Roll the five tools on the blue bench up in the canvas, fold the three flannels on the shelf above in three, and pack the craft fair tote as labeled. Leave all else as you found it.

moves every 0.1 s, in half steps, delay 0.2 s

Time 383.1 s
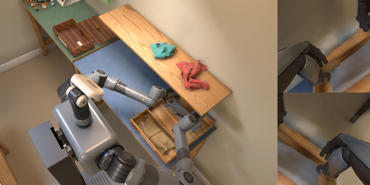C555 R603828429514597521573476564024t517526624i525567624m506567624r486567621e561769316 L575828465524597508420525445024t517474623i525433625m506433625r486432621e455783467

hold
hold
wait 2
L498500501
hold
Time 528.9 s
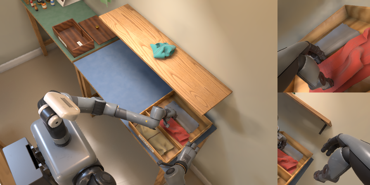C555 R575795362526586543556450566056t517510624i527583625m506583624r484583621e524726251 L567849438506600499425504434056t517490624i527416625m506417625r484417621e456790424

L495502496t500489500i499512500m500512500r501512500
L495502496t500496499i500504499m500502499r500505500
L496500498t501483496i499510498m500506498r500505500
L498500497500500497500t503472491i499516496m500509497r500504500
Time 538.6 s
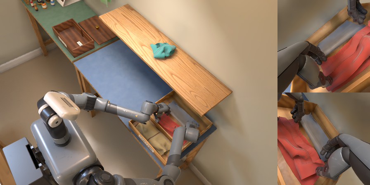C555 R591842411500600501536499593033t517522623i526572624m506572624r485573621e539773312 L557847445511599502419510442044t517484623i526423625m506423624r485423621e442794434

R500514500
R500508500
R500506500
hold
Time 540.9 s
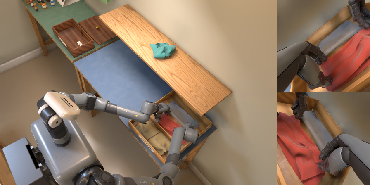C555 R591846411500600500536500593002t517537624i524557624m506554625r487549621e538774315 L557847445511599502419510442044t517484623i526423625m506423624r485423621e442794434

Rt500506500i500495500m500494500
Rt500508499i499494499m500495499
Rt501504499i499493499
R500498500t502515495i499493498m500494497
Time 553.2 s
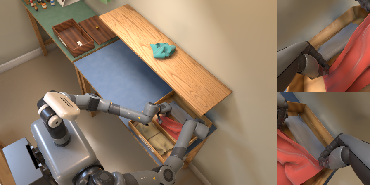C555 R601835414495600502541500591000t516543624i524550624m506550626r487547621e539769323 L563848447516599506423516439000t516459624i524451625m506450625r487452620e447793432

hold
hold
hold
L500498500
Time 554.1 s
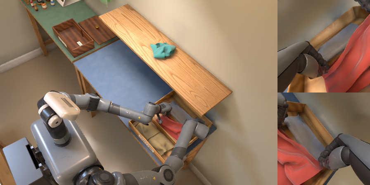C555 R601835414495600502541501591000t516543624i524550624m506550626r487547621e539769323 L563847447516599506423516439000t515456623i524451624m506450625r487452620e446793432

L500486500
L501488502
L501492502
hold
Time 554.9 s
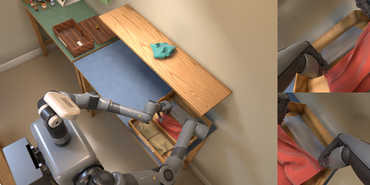C555 R601835414495600502541501591000t516543624i524550624m506550626r487547621e539769323 L563843447516599506423516439000t515456623i524450625m506450625r487452620e446792433

Lt501497499i500501499m500500499
Lt501499499
hold
Lt501498499
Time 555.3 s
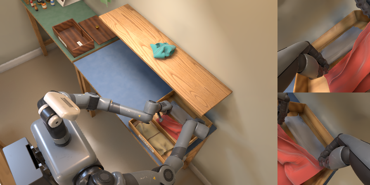C555 R601835414495600502541501591000t516543624i524550624m506550626r487547621e539769323 L563843447516599506423516439000t516457623i524448625m506449624r487448621e446792433

L499500498498498501500t500502500i500497501m500496501r500496501
L496500495t500512500i501488501m500487501r499488501
L496498491498498501500t500519500i501484501m500481502r499484501
L496500488498496501500t500517501i501484500m500486500r499488500
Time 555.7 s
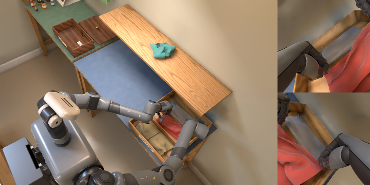C555 R601835414495600502541501591000t516543624i524550624m506550626r487547621e539769323 L563843447515599506423515438000t516458623i524447625m506448624r487448621e447792433

L498500487498496501500m500492499r499491499
L496500485498496501500i500496499
L496500485498496501500t501501500
L496500488500496503500
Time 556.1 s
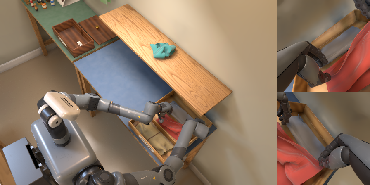C555 R601835414495600502541501591000t516543624i524550624m506550626r487547621e539769323 L562843445514599505424514436030t516477624i526429625m506430625r485431621e446793432

L496502488500496503500t501499500i500501500
L496504488
L497508492500498500500
L499512496
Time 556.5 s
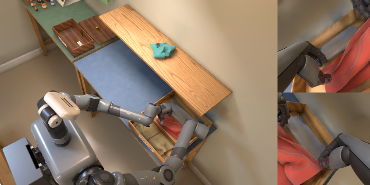C555 R601835414495600502541501591000t516543624i524550624m506550626r487547621e539769323 L561843442513599504426512434030t517477624i526430625m506429624r485429621e447794430

L499514498
L499516498
L499514498
L500514500
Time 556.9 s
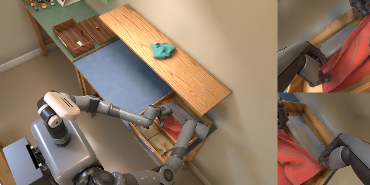C555 R601835414495600502541501591000t516543624i524550624m506550626r487547621e539769323 L561846441513599505427513433030t517476624i526430625m506429624r485429621e447794429

hold
L500504500
hold
hold
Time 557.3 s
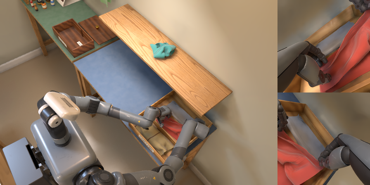C555 R601835414495600502541501591000t516543624i524550624m506550626r487547621e539769323 L561848441513599505427512433030t517476624i526430625m506429624r485429621e447795429

hold
Lt500495500i499505500m500505500r500504500
L500500503498500501500
L501500504t500495500i499506500m500505500r500504500
L504498505t500496500i499506500m500505500r500504500
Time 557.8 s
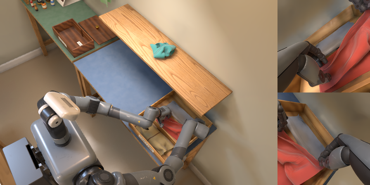C555 R601835414495600502541501591000t516543624i524550624m506550626r487547621e539769323 L561849441513599505427512433025t517474624i525433625m506432624r485431621e447795428

L505500504t500496500i499506500m500505500r500504500e506492505
L504500502t500496500i499506500m500505500r500504500
L502500503t500496500i499506500m500505500r500504500
L502500503498500501500t500496500i499506500m500505500r500504500
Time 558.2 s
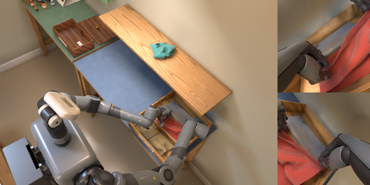C555 R601835414495600502541500591000t516543624i524550624m506550626r487547621e539769323 L562848442512599504427512433012t517468624i525441625m506439625r486437621e448793429

L502500503t500495500i499507500m500505500r500504500
L502500503t500495500i499507499m500505500r500504500
L502500503t500495500i499507498m500505500r500504500
L502500503t500495500m500505500r500504500
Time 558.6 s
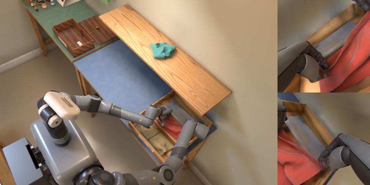C555 R601835414495600502541501591000t516543624i524550624m506550626r487547621e539769323 L562849443512599503427511433002t517464624i524447626m506444625r486441621e449793429

Lt500493500m500505500r500504500
L501498502t501496499i500503499r500505500
Lt502484495i499509497m500504498r501507500
L500500500t504472488i499517493m500508495
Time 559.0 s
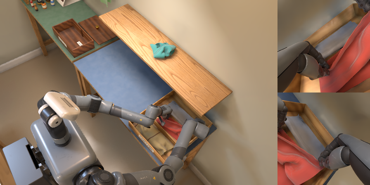C555 R601835414495600502541501591000t516543624i524550624m506550626r487547621e539769323 L563849443512599503427511433000t516463625i524449625m506449625r487446621e449793429

Lt506463482i498522490m500510494
Lr500502500
Lt506468484
hold
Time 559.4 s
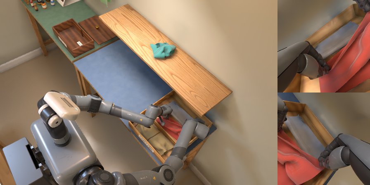C555 R601835414495600502541500591000t516543624i524550624m506550626r487547621e539769323 L563849443512599503427511433000t515457623i523454624m506450625r487452621e449793429

hold
Li499516492
L500496500t506476488i499511494m500508495r500497500
R500498500502502499500 L500492500t503495496i500496501m500497498r499489501
R499498498503502498500 L498488501t502515501i501484502m500488499r498480501
R498498497505502496500 L498484501502502499500t502522502i502480502m500485500
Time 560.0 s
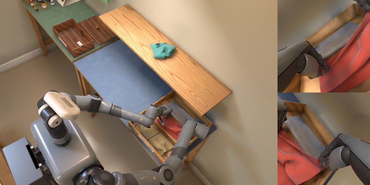C555 R601835414495600502541500591000t516543624i524550624m506550626r487547621e539769323 L563848443512599503427511433000t515455623i523453624m506448626r487452621e449792429

R499494498506502498500 L498482501m500488500r499491499
R499490498508504497500e506500475 L497482500502502499500t501511501i501489499m500492500r499494499
R497484500511504494500 L496486501502504499500
R496480498512504493500 L494486502503504498500t501502500
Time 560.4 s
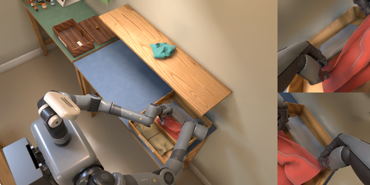C555 R601834413496600505542497591000t516543624i524550624m506550626r487547621e540770319 L563845443512599504426512434021t515472624i525435626m506433625r486433622e448792430

R495478496514504492500 L491486502502502496500
R493478498517504492500 L491488502502502496500
R493476498517504492500 L490490503502504499500
R494476499515504494500 L490490503502504499500
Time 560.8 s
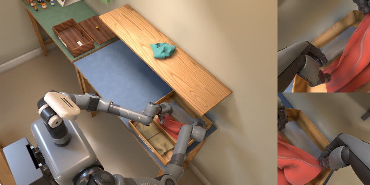C555 R600831413502599514545487588000t516543624i524550624m506550626r487547621e540771312 L562842444514599505425514436029t517476624i526430624m506430625r485430621e446793432

R494478499514504492500 L491490502500504497500
R494478499514506492500 L494492502500502497500
R494480499514506492500 L496494501502502499500
R494480499515504494500
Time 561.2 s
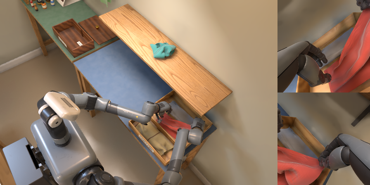C555 R599825414508597525546474585000t516543624i524550624m506550626r487547621e539774305 L560840444516599506423516438030t516476624i526430624m506430625r485430621e443793434

R494482499514502495500
R497484500511502494500 L500500500
R499490498506502495500
R497496500503502498500
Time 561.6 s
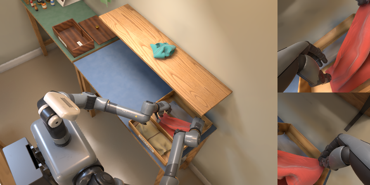C555 R598821414513593534548464580000t516543624i524550624m506550626r487547621e537779300 L559839445517598507423517439030t516476624i526430624m506430625r485430621e442793434

hold
hold
hold
L504500499500494500500
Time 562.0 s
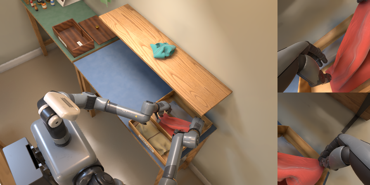C555 R598819414516592537548460578000t516543624i524550624m506550626r487547621e535781299 L559839445517598506423517439030t516476624i526430624m506430625r485430621e442793434

R500498500 L508502497498488501500
L512502496495482504500
L518504497495476504500
L520504497495472504500
